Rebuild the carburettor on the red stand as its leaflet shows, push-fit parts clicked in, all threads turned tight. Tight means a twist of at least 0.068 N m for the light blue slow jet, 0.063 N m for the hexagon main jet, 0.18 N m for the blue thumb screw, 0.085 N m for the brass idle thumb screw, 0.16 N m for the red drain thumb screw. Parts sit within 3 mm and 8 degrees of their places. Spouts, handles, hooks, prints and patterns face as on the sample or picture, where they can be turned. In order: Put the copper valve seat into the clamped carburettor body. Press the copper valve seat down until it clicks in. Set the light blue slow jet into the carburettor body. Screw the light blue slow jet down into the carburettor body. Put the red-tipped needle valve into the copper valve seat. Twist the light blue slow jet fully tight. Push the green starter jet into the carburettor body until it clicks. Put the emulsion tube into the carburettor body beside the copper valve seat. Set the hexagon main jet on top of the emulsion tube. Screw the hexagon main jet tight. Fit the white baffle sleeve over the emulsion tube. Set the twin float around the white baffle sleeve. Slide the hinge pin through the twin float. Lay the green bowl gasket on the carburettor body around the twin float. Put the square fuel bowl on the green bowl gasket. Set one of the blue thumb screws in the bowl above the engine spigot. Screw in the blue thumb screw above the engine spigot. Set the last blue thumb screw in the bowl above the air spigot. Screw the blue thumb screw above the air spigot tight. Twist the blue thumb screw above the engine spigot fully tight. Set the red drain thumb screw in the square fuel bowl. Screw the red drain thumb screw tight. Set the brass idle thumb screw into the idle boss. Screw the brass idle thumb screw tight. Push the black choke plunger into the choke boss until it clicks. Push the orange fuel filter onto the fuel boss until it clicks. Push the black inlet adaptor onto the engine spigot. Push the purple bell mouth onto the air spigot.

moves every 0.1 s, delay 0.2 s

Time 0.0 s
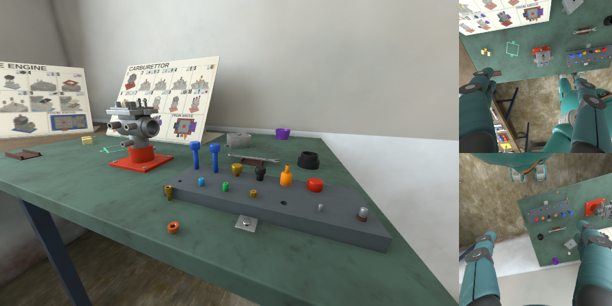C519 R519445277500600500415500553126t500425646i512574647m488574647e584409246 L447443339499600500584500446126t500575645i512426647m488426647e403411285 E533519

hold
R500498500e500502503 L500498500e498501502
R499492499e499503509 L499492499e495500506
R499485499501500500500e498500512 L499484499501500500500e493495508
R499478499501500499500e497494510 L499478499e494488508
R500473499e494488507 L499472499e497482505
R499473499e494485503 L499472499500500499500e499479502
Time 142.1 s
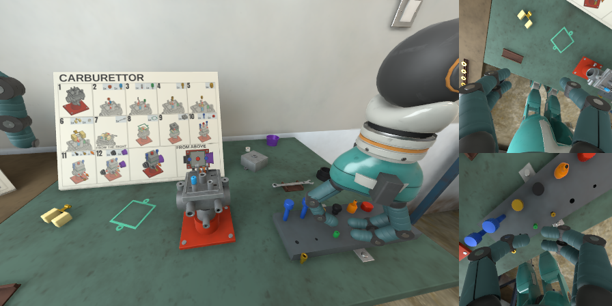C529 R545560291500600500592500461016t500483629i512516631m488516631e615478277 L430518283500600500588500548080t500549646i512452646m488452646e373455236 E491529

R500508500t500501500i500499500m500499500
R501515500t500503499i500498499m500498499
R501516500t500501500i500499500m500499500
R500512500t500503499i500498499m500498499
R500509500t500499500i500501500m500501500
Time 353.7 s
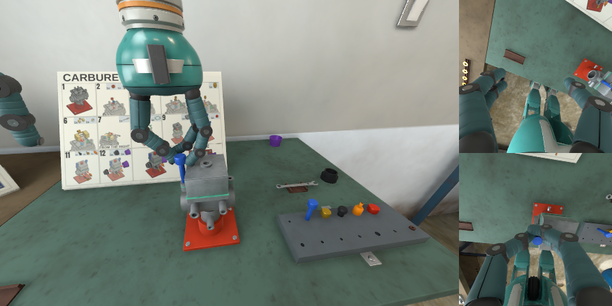C529 R482529300499600501597500523000t500492644i512496640m488515648e558471297 L432517283500600500587500549095t500556646i512445647m488444647e375457235 E491529

R501501495499542501500
R499501495499542501500
R498501495499542501500
R497501495500541501500
R497501496500540501500
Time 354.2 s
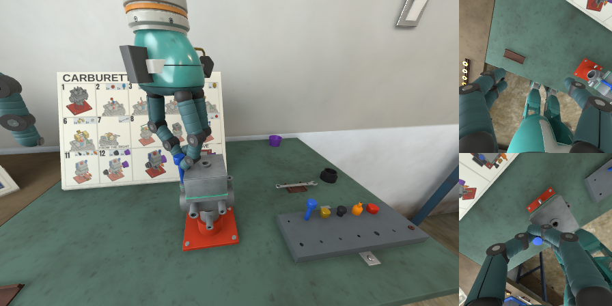C529 R483530301500600500585500447000t500492644i512496641m488516648e558472298 L432517283500600500587500549095t500556646i512445647m488444647e375457235 E491529

R499500500500500500500
hold
hold
R498500499
hold
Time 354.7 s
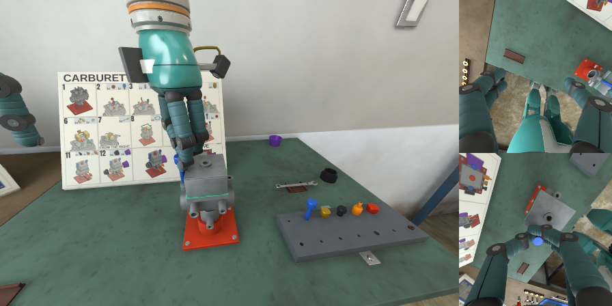C529 R481530301501600500565499424000t500493644i512496641m488516648e556473298 L429518283500600500587500549095t500556646i512445647m488444647e372457235 E491529

hold
R496500497501504501500
R493501495501511501500
R491501494500515502500
R492501494500517502500
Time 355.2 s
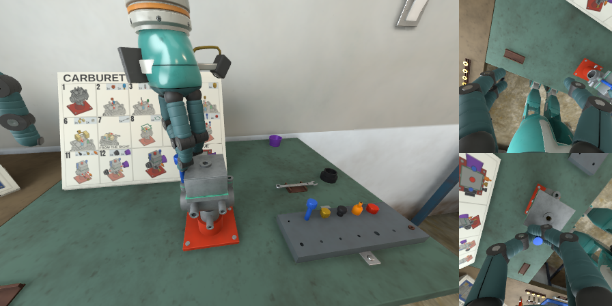C529 R481530301501600500561500421000t500493644i512496641m488516648e556473298 L430518283500600500587500549095t500556646i512445647m488444647e372457235 E491529

R492500494500517502500
R492500495500517501500
R492500495500517501500
R491500496500518502500
R491500496500518502500
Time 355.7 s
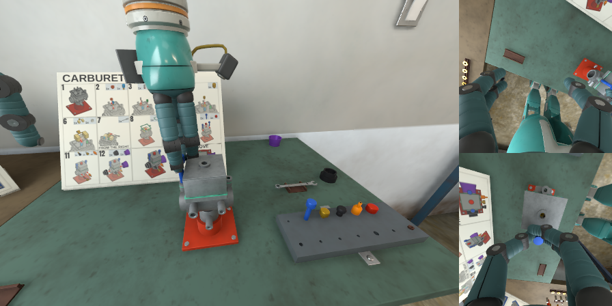C529 R481530300501600501534500406000t500493644i512496641m488517648e555473298 L430518283500600500587500549095t500556646i512445647m488444647e372457235 E491529

R491500496500518502500
R491500497500518502500
R491500497501517502500
R490500498501513502500
hold
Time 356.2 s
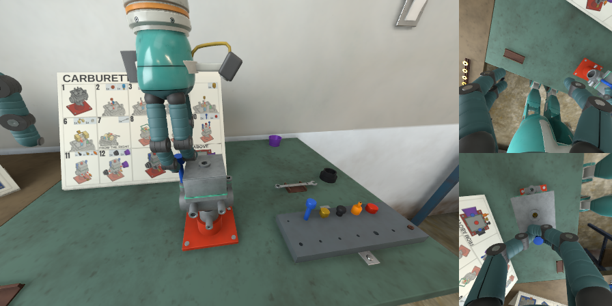C529 R481530300501600500501500400000t500493644i512496640m488517648e555474298 L430518283500600500587500549095t500556646i512445647m488444647e372457235 E491529

R490500498500502501500
R491500498
hold
R491500498500505502500
R491500498500512502500
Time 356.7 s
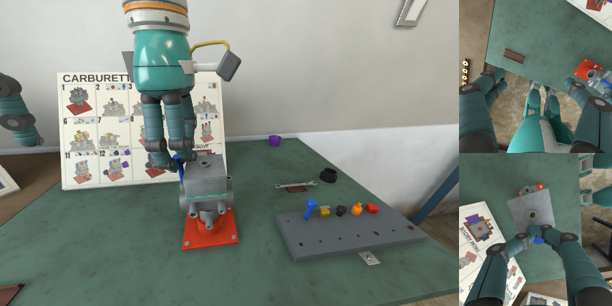C529 R481530300502600500493500400000t500493644i512496640m488517648e555474298 L430518283500600500587500549095t500556646i512445647m488444647e372457235 E491529

R491500498501517502500
R491500498501518502500
R491500499500514501500
R491500500500507501500
R492500499
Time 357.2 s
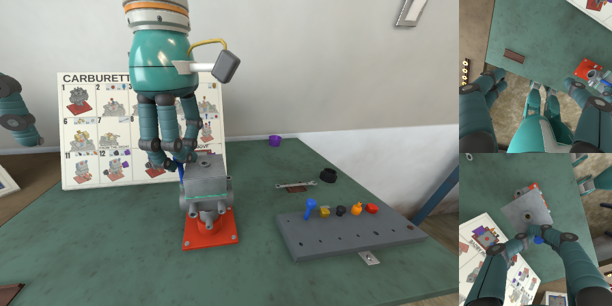C529 R481530299501600500467500406000t500492644i512496640m488517648e555474298 L429518283500600500587500549095t500556646i512445647m488444647e372457235 E491529

hold
hold
R492500499501503501500
R492500499501509501500
R493500499500513502500
R493500499500514502500
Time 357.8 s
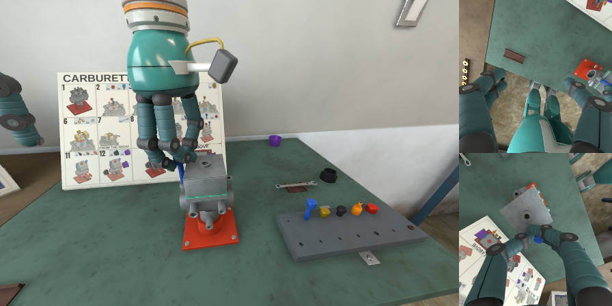C529 R481530299501600500464501407000t500492644i512496640m488517648e555474298 L430518283500600500587500549095t500556646i512445647m488444647e372457235 E491529

R493500499500514501500
R493500499501515501500
R494500499501515501500
R494500499500514501500
R494500499500510501500
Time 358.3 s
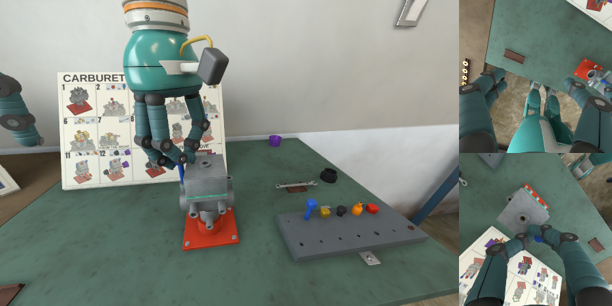C529 R481530299501600500441501419000t500492644i512496640m488516648e555475298 L430518283500600500587500549095t500556646i512445647m488444647e372457235 E491529

R494500499500505501500
hold
hold
R494500499500508501500
R494500499500515501500
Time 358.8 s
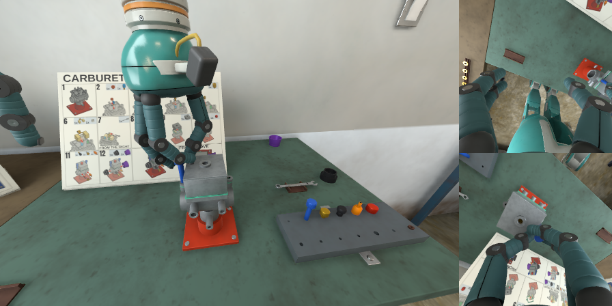C529 R481530299501600500430501429000t500492644i512495640m488516648e555475298 L430518283500600500587500549095t500556646i512445647m488444647e372457235 E491529

R494500498500518500500
R494500499500518500500
R494500499500512501500t500528482
Ri500494496
hold
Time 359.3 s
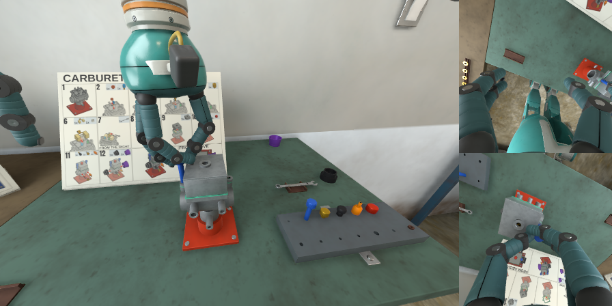C529 R481530299501600500415501447000t500492644i512494640m488516648e555475298 L429518283500600500587500549095t500556646i512445647m488444647e372457235 E491529

hold
R499500500500500500500
hold
hold
hold
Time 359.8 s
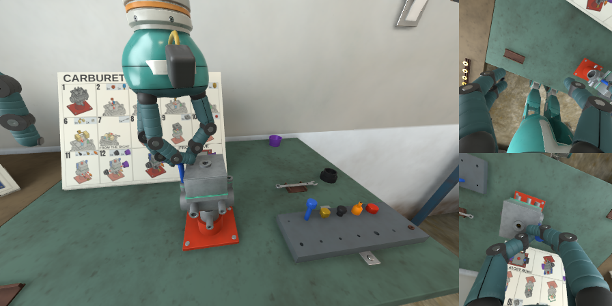C529 R481530299500600500413500450000t500493644i512494640m488516648e556476298 L429518283500600500587500549095t500556646i512445647m488444647e372457235 E491529

R500500500
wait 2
Ri500494496
Rt500519489i500496497m500477490
Rt500505497i500500499m500493498
Rt500497500i500502500m500501500
Rt500496500i500504500m500501500
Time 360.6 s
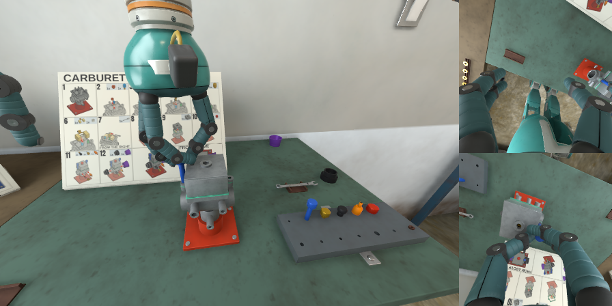C529 R482530299500600500413500450000t500493644i512495640m488517648e557476298 L430518283500600500587500549095t500556646i512445647m488444647e372457235 E491529

Rt500495500i500506501m500502500
Rt500494500i500509501m500503499
Rt500489501i500521505m500506498
Ri500526508m500504498
Rt500493501i500529509m500503498
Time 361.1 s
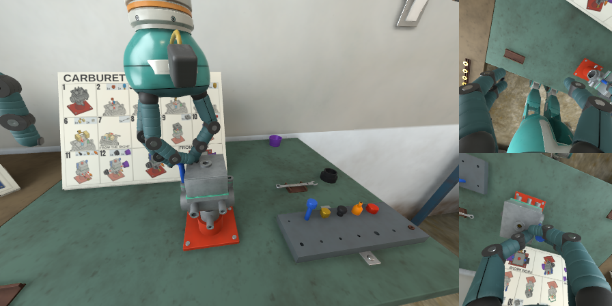C529 R482530299501600500413501451006t500486644i512498638m488521648e557476298 L430518283500600500587500549095t500556646i512445647m488444647e372457235 E491529

Rt500494502i500526507m500498499
R499500500i500512503m500496500
R498498500t500496502i500498500
R496496499i500492499
R496492499t500498501
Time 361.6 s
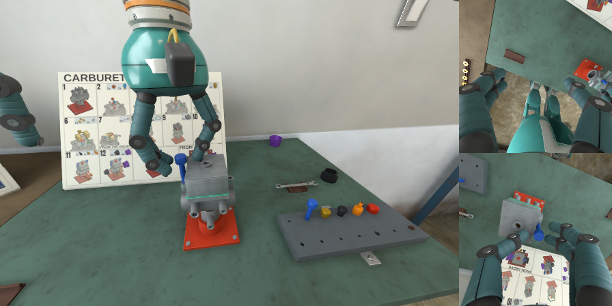C529 R481530299501600500413501451029t500479645i512528648m488521647e556475298 L430518283500600500587500549095t500556646i512445647m488444647e372457235 E491529

R498490500t500501500i500495499
Rt500502500
R500498500
hold
hold
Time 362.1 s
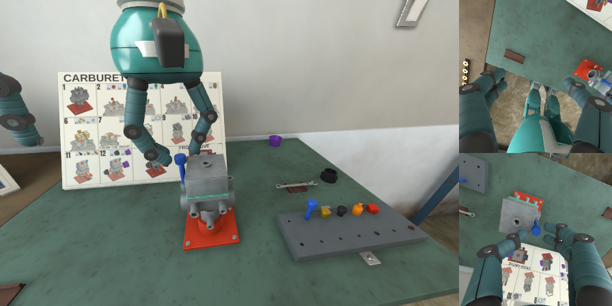C529 R480527299501600500413501451024t500479646i512520646m488520647e555474298 L430518283500600500587500549095t500556646i512445647m488444647e372457235 E491529

R505494500500484500500t500498500i500502500m500502500
R510488500500467500500
R513489500500461500500
R514494500500461500500
R515501501500462500500
R517505501500461500500
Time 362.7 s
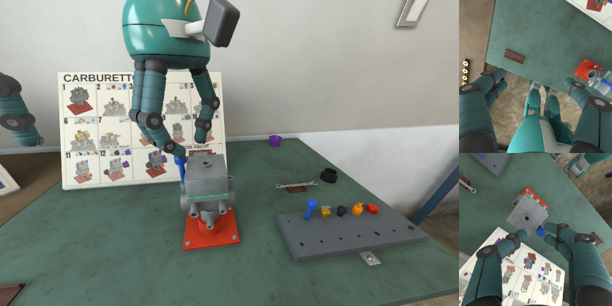C529 R484523299500600501444500417028t500477646i512522647m488522647e558471298 L430518283500600500587500549095t500556646i512445647m488444647e372457235 E491529

R519507500500460499500
R519506500500461499500
R518506501500461500500
R518507501500461500500
R518507500500461500500
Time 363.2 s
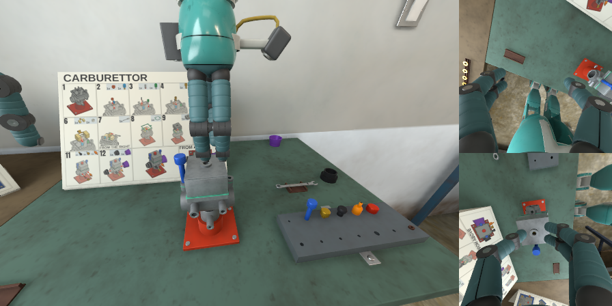C529 R494525299500600501514501401028t500477646i512522647m488522647e568472298 L430518283500600500587500549095t500556646i512445647m488444647e372457235 E491529

R518507500500460499500
R518506500500460499500
R518506501500461500500
R518507501500461500500
R519507501500460500500
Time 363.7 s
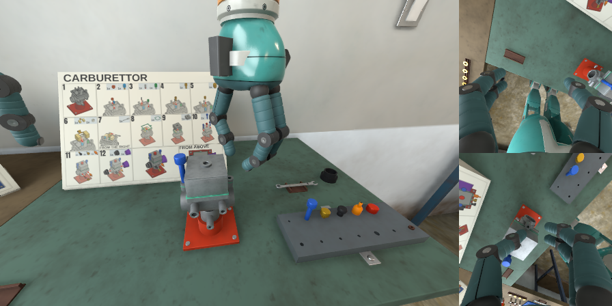C529 R505529300499600500581501441028t500477646i512522647m488522647e580474296 L430518283500600500587500549095t500556646i512445647m488444647e372457235 E491529

R518507500500461500500
R518507500500461500500
R518506500500461500500
R518506500500460499500
R518506501500461499500
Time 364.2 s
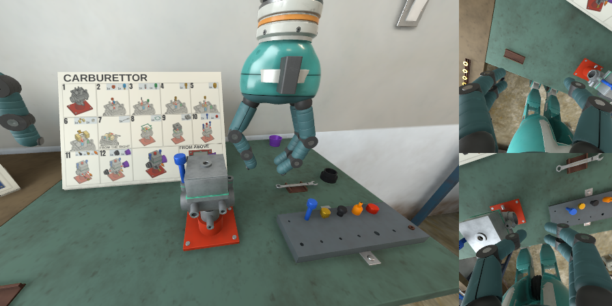C529 R514533300499600500600501504028t500477646i512522647m488522647e588475293 L430518283500600500587500549095t500556646i512445647m488444647e372457235 E491529

R519506501500461500500
R519507500500460500500
R518507500500461500500
R518506501500461500500
R518507501500460500500
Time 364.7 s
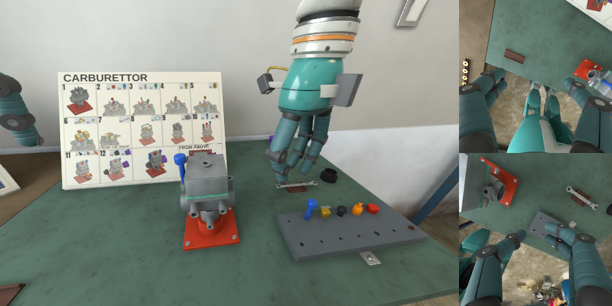C529 R524536300499600500572501570028t500477646i512522647m488522647e597475289 L430518283500600500587500549095t500556646i512445647m488444647e372457235 E491529

R518508501500460499500
R518509500500462499500e513496492
R517513500500466500500
R514516500500472500500
R509519500500482500500
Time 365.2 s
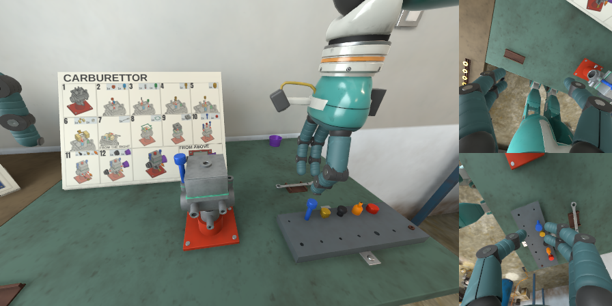C529 R533540301500600500508500600028t500477646i512522647m488522647e606474285 L430518283500600500587500549095t500556646i512445647m488444647e372457235 E491529

R504518501500491500500
R501511501
hold
hold
hold
